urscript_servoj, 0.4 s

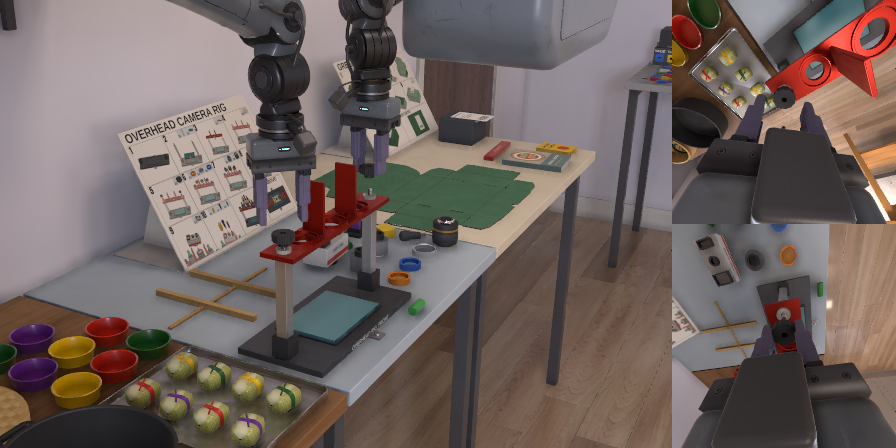R joints 83 62 -112 122 -67 -17 -124, 342 -301 1032, 0 0 -100, -100 -1 0, 31. L joints 85 5 -112 104 -69 -10 143, 340 -13 1032, 0 0 -100, -70 -71 0, 52. Torso joints 620. Base. Camera -333 1011 1480, 46 -81 -35, -87 -49 0
servoj([1.4537, 1.0906, -1.9614, 2.1274, -1.1645, -0.3003, -2.1623]) # right
rq_move(170) # right
servoj([1.4883, 0.0922, -1.9600, 1.8194, -1.2041, -0.1735, 2.5029]) # left
rq_move(114) # left
set_torso([0.620])
set_base([0.000, 0.000, 0.0000])

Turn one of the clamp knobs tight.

servoj([1.4295, 1.0864, -1.9687, 2.1048, -1.1384, -0.3156, -2.1837]) # right
rq_move(195) # right
servoj([1.4598, 0.0888, -1.9770, 1.7926, -1.1842, -0.1963, 2.4784]) # left
set_base([0.000, 0.000, 0.0001])
